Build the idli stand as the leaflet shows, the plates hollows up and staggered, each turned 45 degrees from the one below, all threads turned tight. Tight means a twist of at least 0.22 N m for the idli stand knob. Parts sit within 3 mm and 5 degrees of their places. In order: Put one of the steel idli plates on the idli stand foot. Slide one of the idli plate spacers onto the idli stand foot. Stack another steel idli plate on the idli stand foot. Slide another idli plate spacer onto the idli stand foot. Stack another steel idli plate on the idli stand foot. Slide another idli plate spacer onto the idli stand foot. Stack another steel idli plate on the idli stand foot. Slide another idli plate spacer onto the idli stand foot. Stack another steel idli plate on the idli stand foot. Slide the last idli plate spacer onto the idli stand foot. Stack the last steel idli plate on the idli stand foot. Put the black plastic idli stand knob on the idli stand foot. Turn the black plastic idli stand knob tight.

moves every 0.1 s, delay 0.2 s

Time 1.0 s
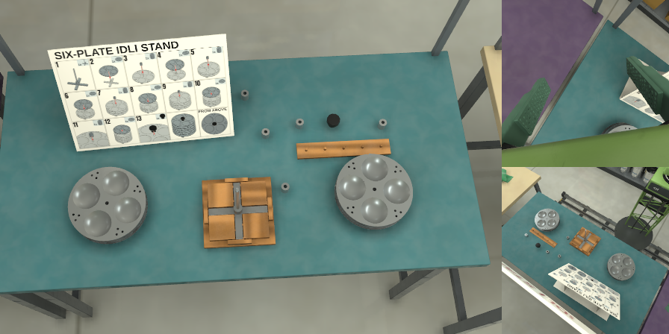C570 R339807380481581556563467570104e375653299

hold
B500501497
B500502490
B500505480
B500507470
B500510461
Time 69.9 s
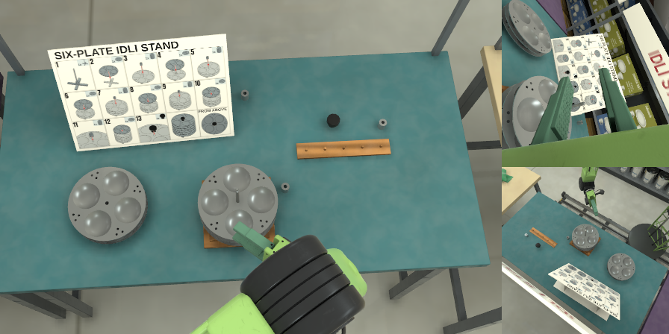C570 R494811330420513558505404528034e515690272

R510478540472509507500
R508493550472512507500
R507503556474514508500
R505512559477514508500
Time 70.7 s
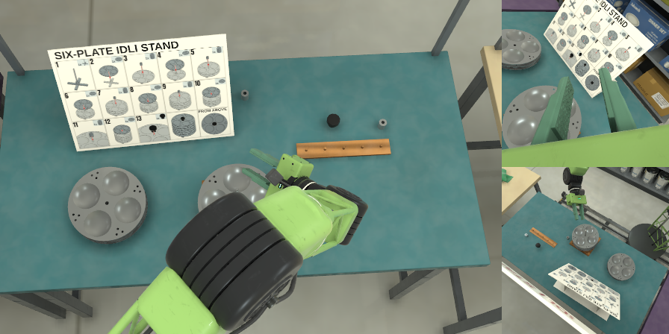C570 R500803369433542561541452578034e496682287

R499535554489513506500
R498538552491512506500
R498541550492511505500
R497542549492511505500
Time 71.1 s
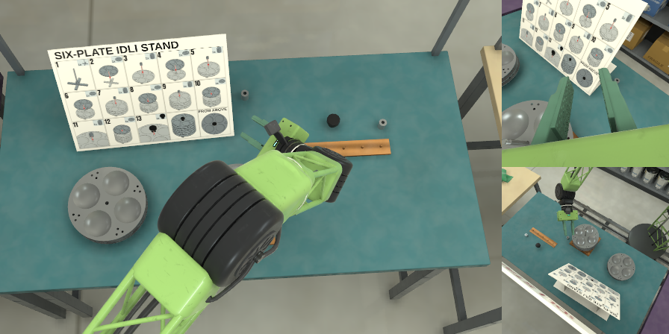C570 R500816393440548564559472576034e493696301

R496542547493510505500
R496544547495510504500
R496546546495509504500
R496546544495508505500
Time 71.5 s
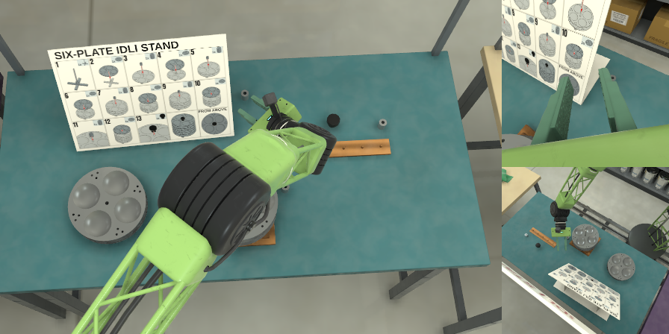C570 R499833414445551567571486569034e489715314

R496547543496508504500
R496544539497508503500
R496537533498507503500
R498528523499505502500
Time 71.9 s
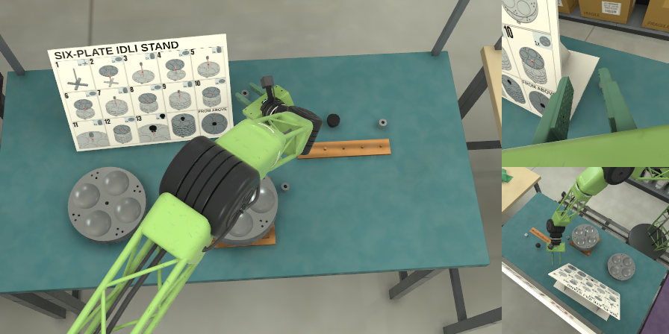C570 R497853433450552569579496561034e485736325

R499520514499503501500
R499510507
hold
hold
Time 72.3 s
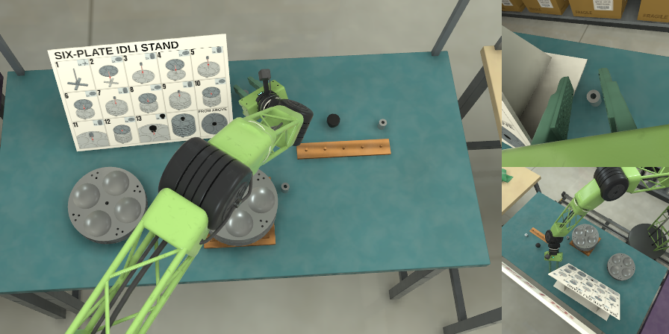C570 R496863442452553570583500556034e484747329

hold
hold
hold
R500504500
R500509500500500501500
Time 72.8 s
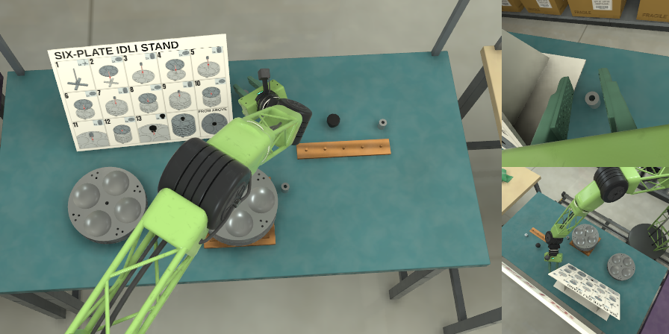C570 R496863442453553571583499556034e483747329

R500517500
R500522500
R500521500
R500519500
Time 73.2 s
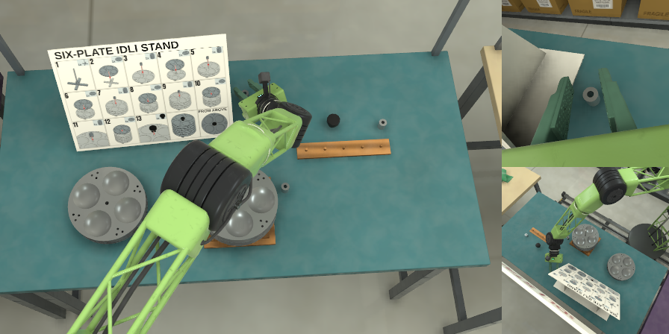C570 R496869442452552571583500556034e484753330

R500513500
R500508500
hold
hold
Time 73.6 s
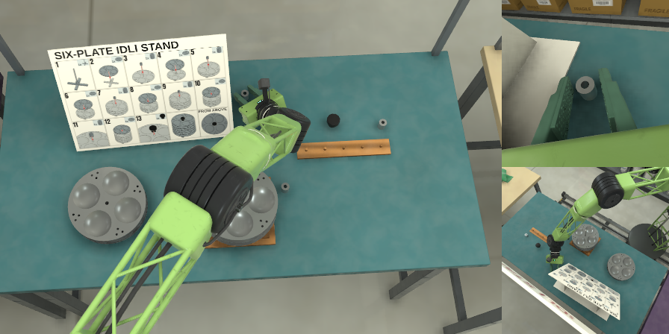C570 R496875442452552571583500556034e484758330

R500500500500500500476
hold
R500500500
hold
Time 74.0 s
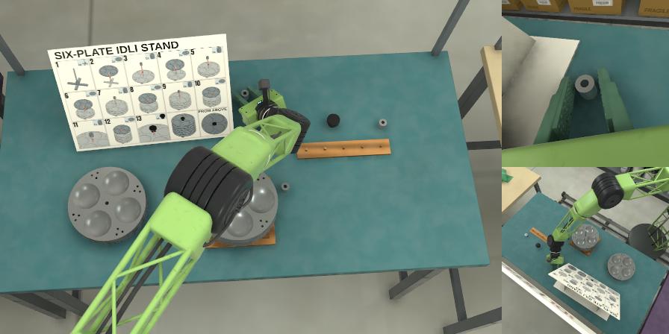C570 R496876442452552571583500556021e484759330

hold
hold
hold
hold
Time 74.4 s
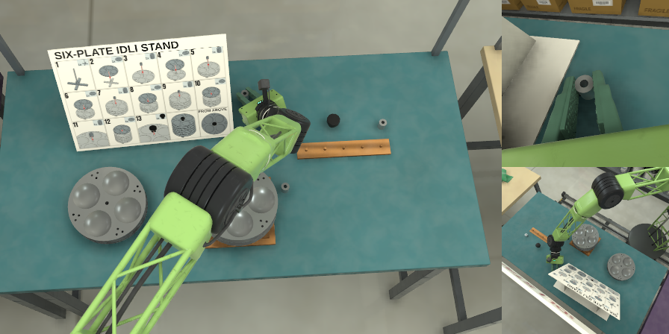C570 R496876442452552571583500556020e484758330

R500496500
R500491500
R500484499
R500478497
R501471490500501500500
R502468481500502501500
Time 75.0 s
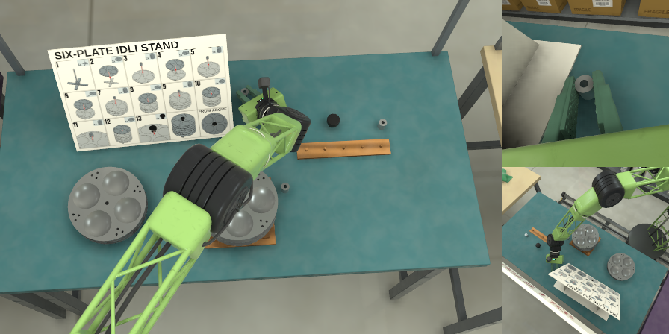C570 R496871442452552571583500556020e484752330

R503468469501502502500
R504469460501503502500
R505469453501505503500
R503469450501505503500
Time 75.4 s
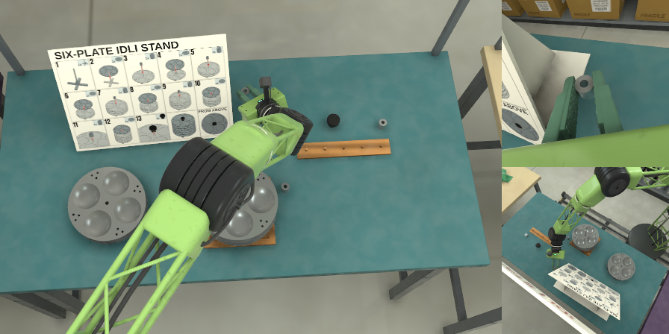C570 R497858432454550573585501553020e487733323

R503471449501506502500
R504471449501507502500
R503472448501507502500
R502473448501508502500
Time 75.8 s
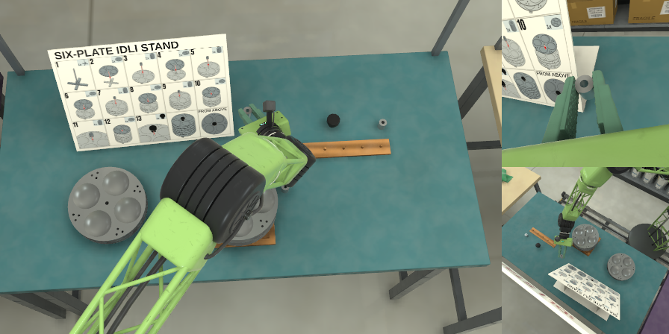C570 R499844410460548578590502544020e490712313

R500474448500509501500
R499475447499510500500
R497478447498511499500
R495481448497512498500
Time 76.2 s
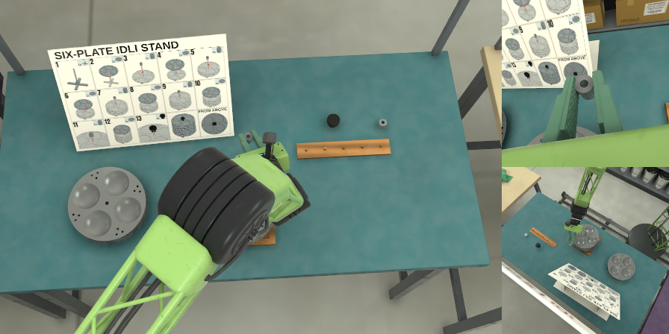C570 R499833388470546583595504532020e491694301

R493485453497512498500
R492489460497511498500
R493495472497509498500
R494498483497506499500
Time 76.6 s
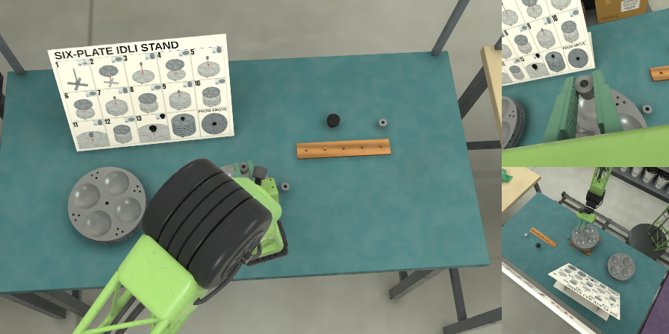C570 R497825366487550586599502515020e488680292

R497500493
hold
hold
hold
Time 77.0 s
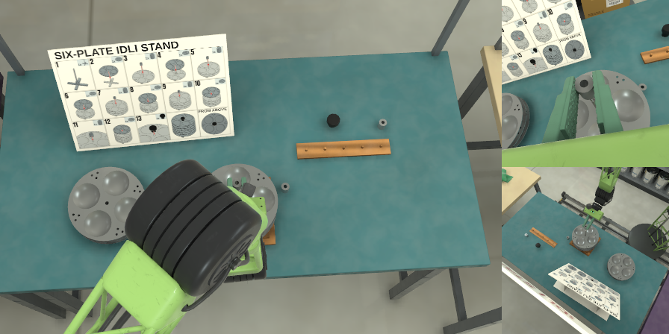C570 R495824360493552585600501507020e486677291

R499503500500500499500
R500507500
R500510500
R500510500
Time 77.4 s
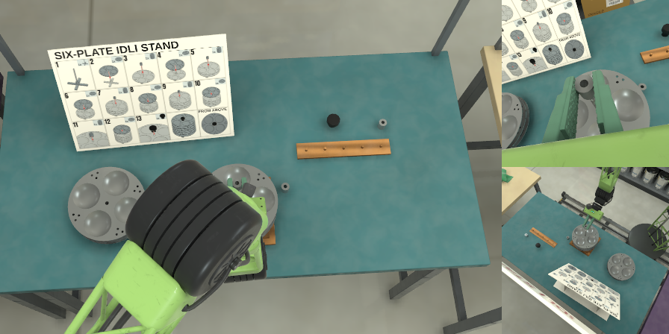C570 R495825360494553585600500508020e487678292

R500508500
R500505500
hold
R500501500
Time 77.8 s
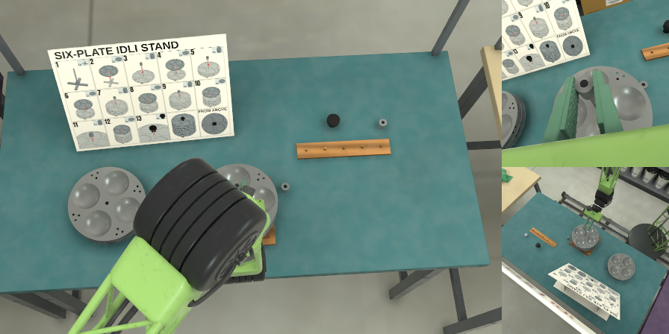C570 R495829360494552585600500507020e488681293

hold
hold
R500505500
R500511500
R500521500
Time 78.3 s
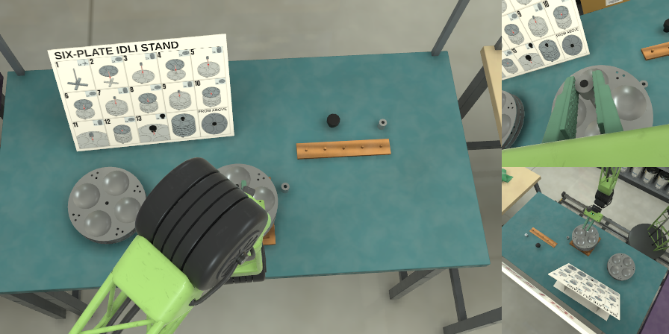C570 R495830360494553585600500507020e489682294

R500529500
R500533501
R500533501
R500527500
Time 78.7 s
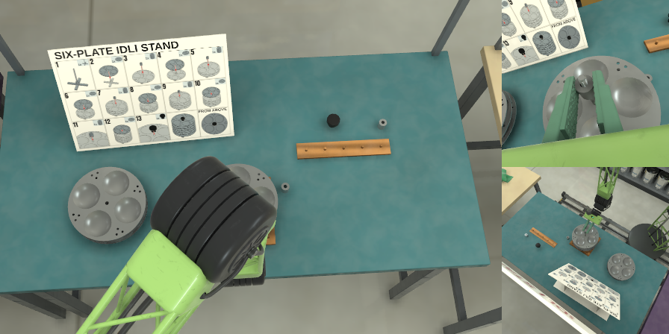C570 R495841360494553585600500508020e493693299

R500520500
R500512500
R500506500
hold
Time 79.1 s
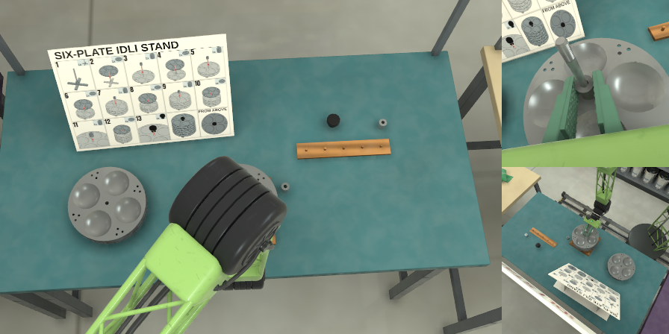C570 R496850360494552585600500507020e496701302

R500500500500501500514
R500499499
R499499498500500500500
hold
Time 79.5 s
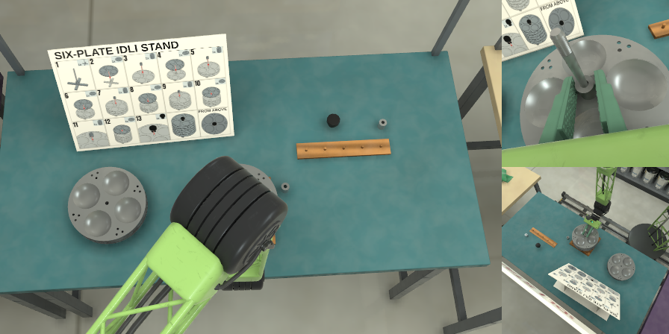C570 R495851360494552585600500507034e496702302

hold
hold
R501497496
R501495491
R499491484501499499500
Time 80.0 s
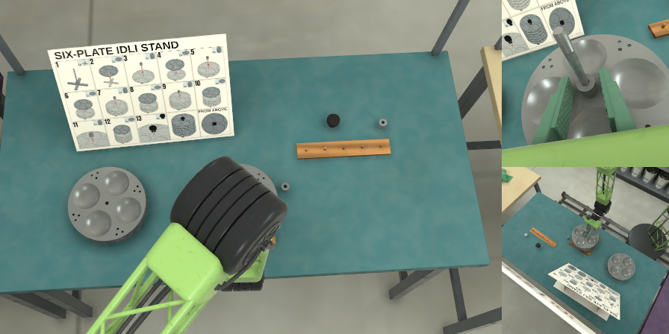C570 R495850359494553585600500507034e496701302

R497488480502498497500
R489489477504496492500
R479491478508492487500
R469497482512488481500
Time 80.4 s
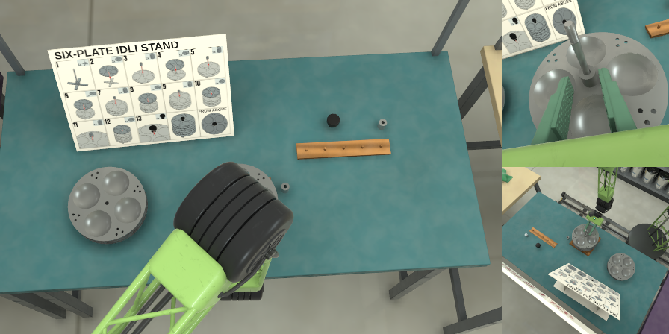C570 R495846352495551586600496509034e498698298

R461501485514486476500
R456503487516484473500
R454503488517483472500
R455504486516484473500
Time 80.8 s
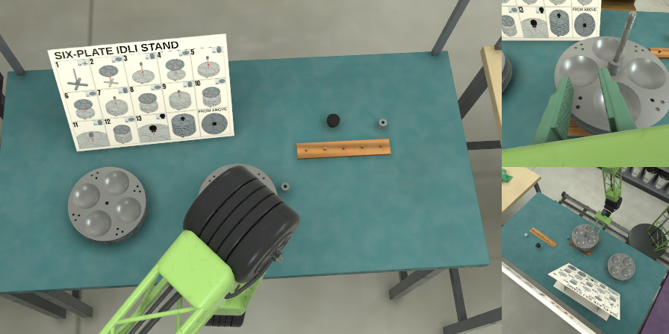C570 R480845344492537592590464522034e500710303

R454504486516484474500
R453504486516484474500
R454505486516484474500
R453505486516484474500
